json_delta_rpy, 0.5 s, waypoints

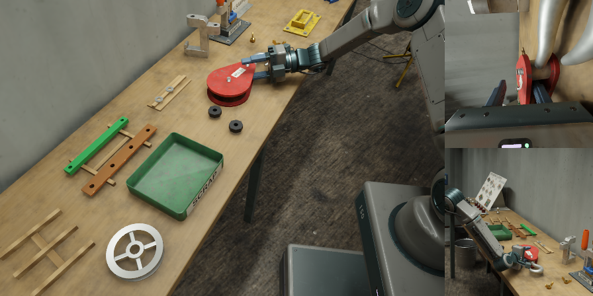R 478 -494 55, 97 20 -15, -14 -4 -99, 50. Camera 465 313 639, 7 -63 -77, -99 -12 1

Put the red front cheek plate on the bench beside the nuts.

{"arm": {"position": {"x": 0.5, "y": 0.6, "z": -0.4}, "grip": 0.00}}
